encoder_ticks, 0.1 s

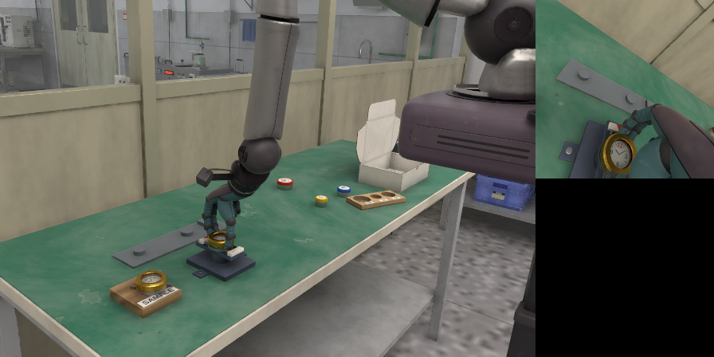R joints -22 72 -1 101 42 -31 -7, 524 117 869, 0 0 -100, 96 -27 0, 49, tips 17 13 124, 24 77 125, 6 77 125, -10 43 56, -22 42 51. Torso joints 900. Base. Camera -116 792 1303, 58 -75 -31, -78 -62 4
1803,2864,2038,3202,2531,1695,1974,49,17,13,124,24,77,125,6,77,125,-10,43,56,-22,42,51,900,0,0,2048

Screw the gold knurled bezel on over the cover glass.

1756,2876,2054,3130,2983,1659,1822,34,20,44,118,22,63,123,6,63,121,-10,43,56,-21,41,51,899,0,0,2048
